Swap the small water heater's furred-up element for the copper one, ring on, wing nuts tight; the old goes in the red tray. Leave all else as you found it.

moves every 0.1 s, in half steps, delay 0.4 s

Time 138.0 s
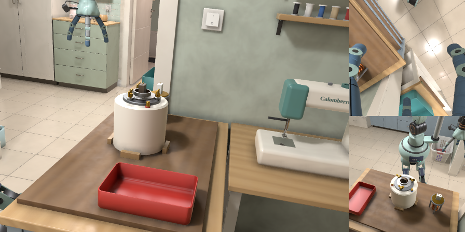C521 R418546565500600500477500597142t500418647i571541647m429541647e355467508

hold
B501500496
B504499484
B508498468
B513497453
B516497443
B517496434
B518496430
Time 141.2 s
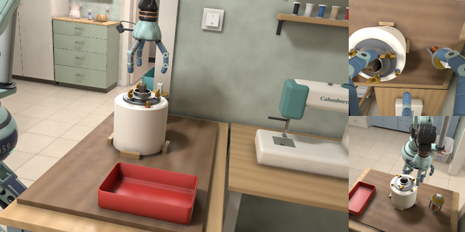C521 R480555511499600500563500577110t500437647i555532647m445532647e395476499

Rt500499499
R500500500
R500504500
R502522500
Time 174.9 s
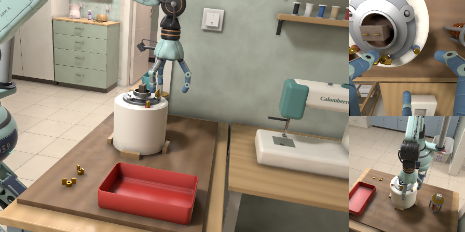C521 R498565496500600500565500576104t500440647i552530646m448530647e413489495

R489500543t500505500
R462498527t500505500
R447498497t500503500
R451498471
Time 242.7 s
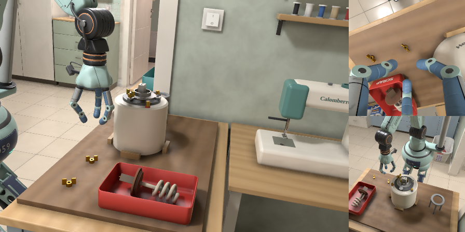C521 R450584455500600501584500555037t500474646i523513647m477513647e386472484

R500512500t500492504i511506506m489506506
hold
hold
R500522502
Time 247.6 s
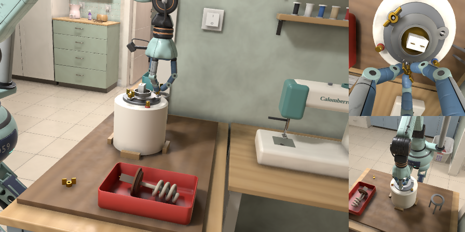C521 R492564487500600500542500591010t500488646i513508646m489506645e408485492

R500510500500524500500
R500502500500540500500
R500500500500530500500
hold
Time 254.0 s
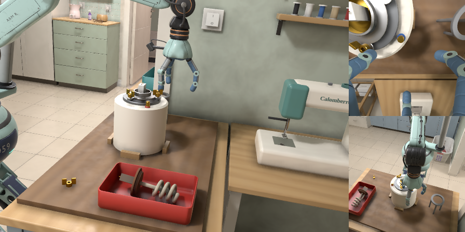C521 R506566502500600500566500575106t500437646i552530647m448530647e420497498

R476500544t500494500
R505500556t500495499
R528500551
R542500523
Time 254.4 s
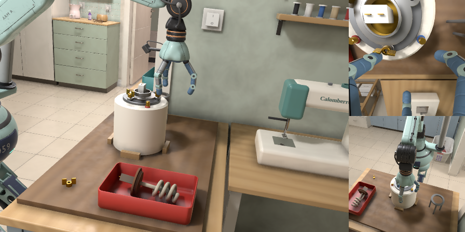C521 R501566494501600500566499575101t500445647i552530647m448530647e415491494

R544502493t500506500
R526502463t500506501
R499500445t500504501
R473498453
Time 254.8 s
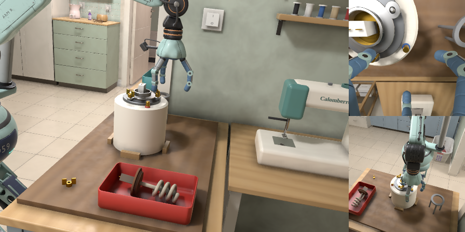C521 R501566503500600500565500576108t500434646i552530647m448530647e415492498

R458500477t500498500
R460500506t500495500
R472498527t500495499
R486500536t500495499
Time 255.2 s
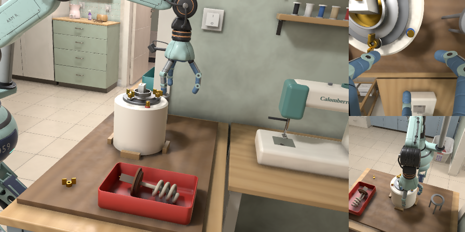C521 R506566497500600500566500575102t500443647i552530647m448530647e419496496

R497500536t500497499
R501500525
Rt500504501
Rt500506501
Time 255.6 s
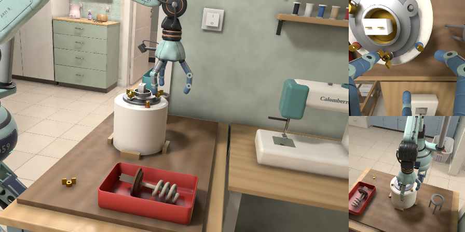C521 R499566496501600500565499576104t500440647i552530647m448530647e413489495

Rt500508501
R501496506t500509501
R499480504t500509501
R496466497t500510501
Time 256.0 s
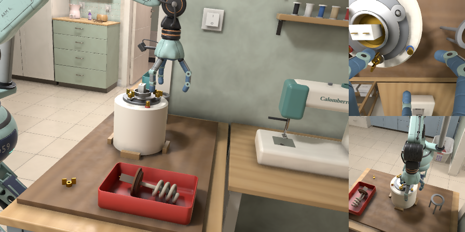C521 R498566500501600500565500576109t500433645i552530647m448530647e413489497

R485466483
R471478463t500504500i495497500m505497500
R453488439t500508500i490494500m510494500
R443496423i490494500m510494500
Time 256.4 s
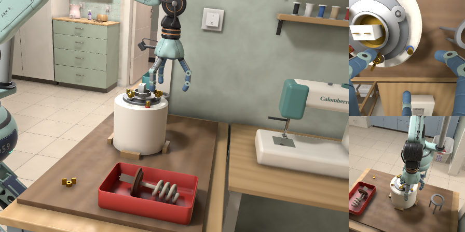C521 R498564500500600500565500576106t500437646i552530647m448530647e412489497

R436498417t500507500i490494500m510494500
R434498415t500504500i490494500m510494500
R433496412500500502500t500505500i489494500m510494500
R434498415t500511500i489494500m511494500
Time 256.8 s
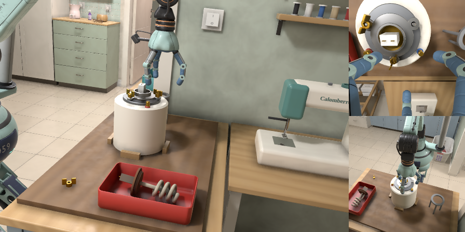C521 R492559492501600500566499576094t500446647i549528647m452528647e406483494

R436504415t500512500i489494500m511494500
R434510413t500512500i489494500m511494500
R438522414t500513500i490494500m510494500
R443534419500502502500t500512500i495497500m505497500
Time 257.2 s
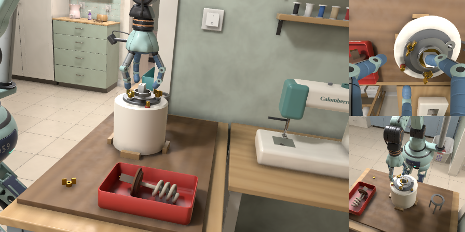C521 R477559474501600501566499575071t500454647i537521647m463521647e394475488

R451550422t500506500i496498500m504498500
R456564425498504502500t500503499i496498499m504498499
R461574431498504500500t500507497i488494496m512493496
R464578435498504500500t500502500i499500500m501500500
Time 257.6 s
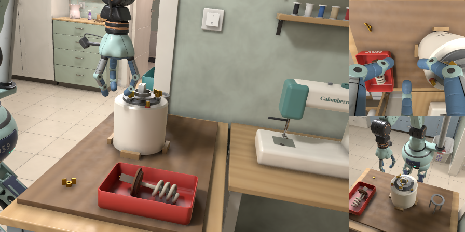C521 R463561456501600501566499576042t500468647i524514647m476514647e386472485

R466582438500504502500
R468582438500504500500
R471580445498504500500
R474580456
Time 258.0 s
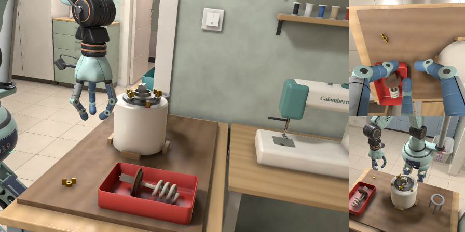C521 R453574439501600501567499574028t500476646i518511646m482511646e387473480

R485570472498502500500i501500500m499500500
R494552489
R498528498
hold
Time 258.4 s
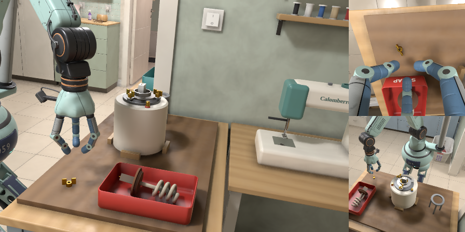C521 R445592426500600501570499572029t500477647i519512647m481512647e392478471

hold
hold
R499520504500498500500
R496540507500494500500
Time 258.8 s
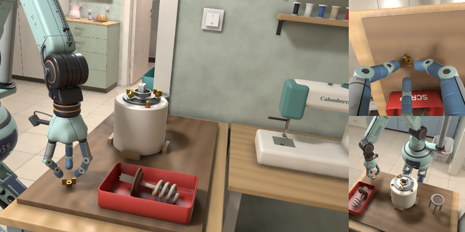C521 R443604422500600500570499571030t500477647i520512647m480512647e397483465

R499542506
R500534502
R498522500
hold
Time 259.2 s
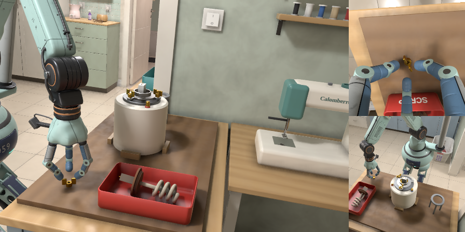C521 R443607423500600500570500572030t500477647i520512647m480512647e397484465

R500500500
Rt500512500i490494500m510494500
hold
Ri490494500m510494500
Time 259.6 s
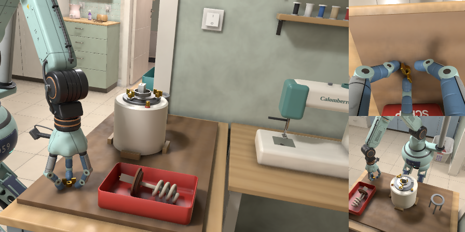C521 R443613423500600500569500573030t500477647i520512647m480512647e400487463

Rt500505498i494497498m506497498
Rt500506496i491495494m508496495
Ri491495494
Rm507498496
Ri492495496
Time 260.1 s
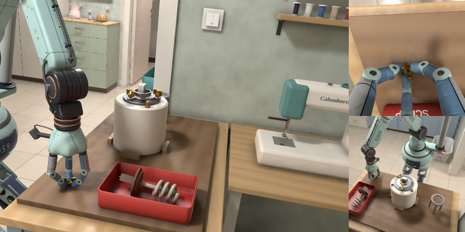C521 R443613423500600500569500573013t500487647i514508647m487507647e400487463

hold
hold
hold
R500478500
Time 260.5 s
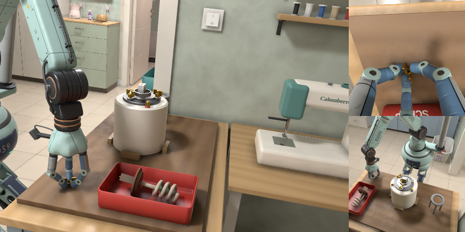C521 R443613423500600500569500573010t500488646i513507646m488506646e400487463

R502452502
R514430511500496500500
R528416520500492500500
R544414532500488500500
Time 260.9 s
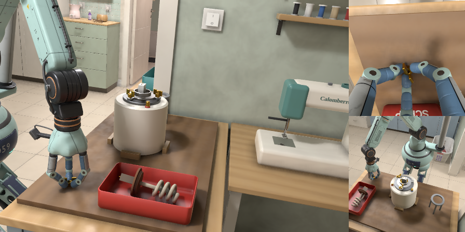C521 R443613423500600500569500573011t500488646i513507646m488506646e400487463

R555416542500486500500
R558422545500484500500
R558424543502484500500
R557424542502484500500
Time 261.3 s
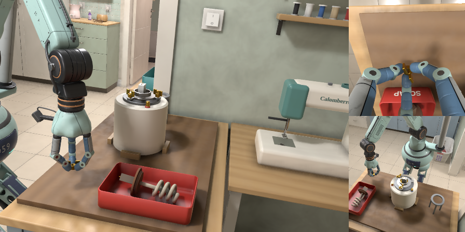C521 R446599426501600500566500575011t500488646i513507646m489506646e395481468

R558422545500484500500t500504498i491495495m507499497
R554426552500484500500
R551432560500486500500
R544442575502488500500
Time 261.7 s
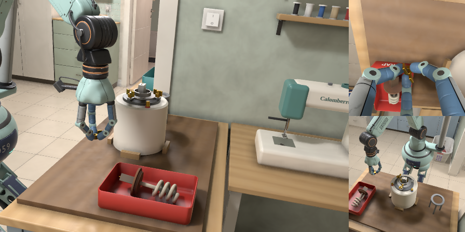C521 R458582435500600500557500582011t500488646i513507646m489506646e394478475

R535454587502490500500
R520470598
R509484602500496498500
R503494605
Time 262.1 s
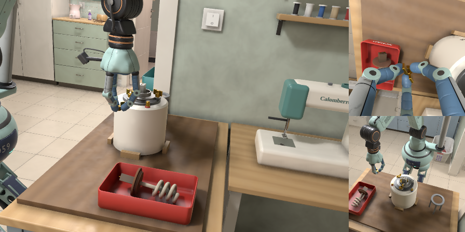C521 R470565446500600500547500588011t500488646i513507646m489506646e395477480

R498498608
R497498610
R499500604
R499506592
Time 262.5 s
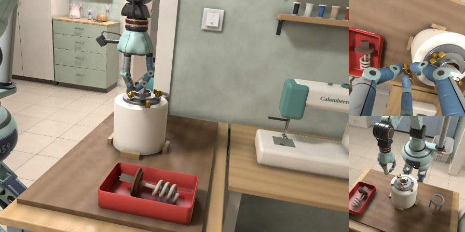C521 R476558467500600500542500591011t500488646i513507646m489506646e394476487

R499514575
R499526545
R499536522
R501524506
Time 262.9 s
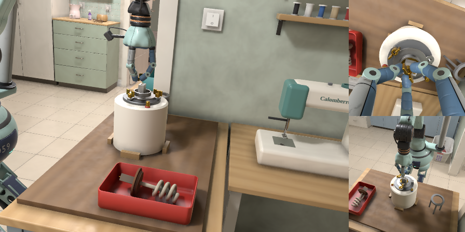C521 R476557490500600500542500591011t500488646i513507646m489506646e392474493

R500508500
hold
Rt501503499i491494495m507500497
R500502500
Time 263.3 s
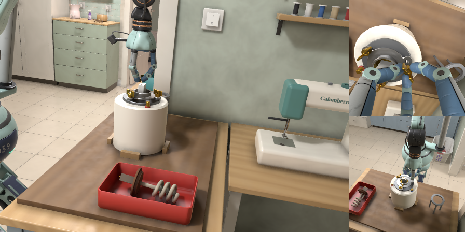C521 R476563501500600500542500591011t500488646i513507646m489506646e393475496

R498508498
R499514496
R499516496
R500516498500504500500
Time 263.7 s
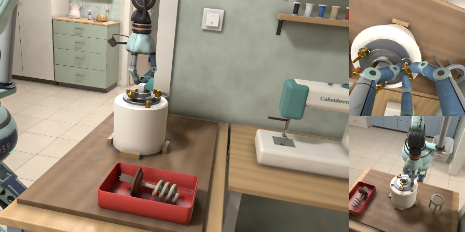C521 R476564501500600500542500591011t500488646i513507646m489506646e394475496

R500510500500524500500
R500504500500540500500
R498500500500530500500
hold
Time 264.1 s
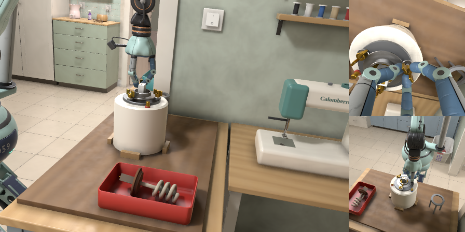C521 R475566501500600500542500591011t500487646i513507646m489506646e394475496

R498500502500502500500
hold
hold
Ri492497496m504499498
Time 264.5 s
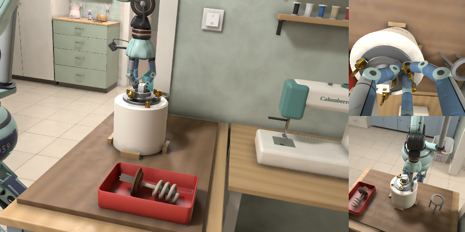C521 R476568501500600500560500580011t500487646i514506646m489507646e395475496

Rt500501500i497499499m502500500
Rt500499500i501500500m499501500
R500500500t500496500i503501500m498502500
Rt500494500i505502500m496503500
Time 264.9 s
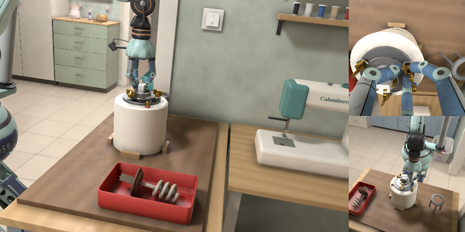C521 R476568501500600500560500580011t500487646i513506646m489507646e394475496

Rt500488500i508505500m491506500
Ri506504500m492505500
Rt500494500i503503500m495503500
R500496500t500499500
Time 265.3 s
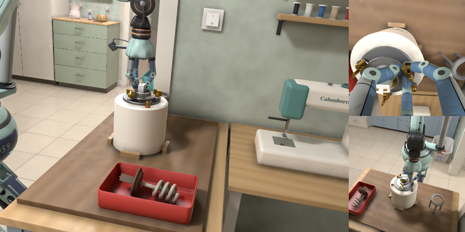C521 R476568501500600500560500580014t500486646i515508647m487507646e394475496

R500478500
R502460502t500494500i506504500m494503500
R507460506500502500500t500481500i516510500m483509500
R514470511t500470500i526515500m474515500
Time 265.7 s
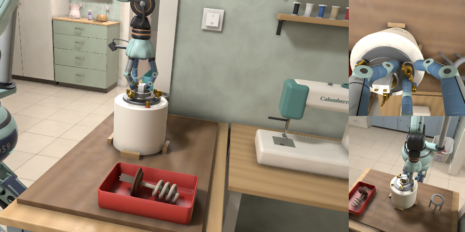C521 R475568501500600500560500580032t500475646i521512646m480512646e395475496

R519482516500504502500t500470500i527515500m473515500
R525494519500506500500
R528498522500506500500t500491500
R526502522500506500500m496502500
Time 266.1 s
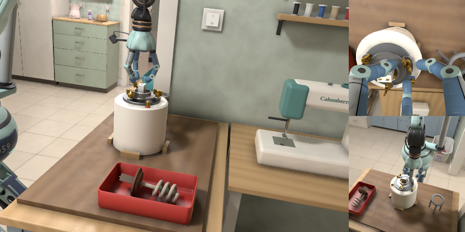C521 R476561501500600500561500579044t500469647i526515647m475515646e393474496

R523510519500506500500i501501500
R518522514
R509528508
R502530502
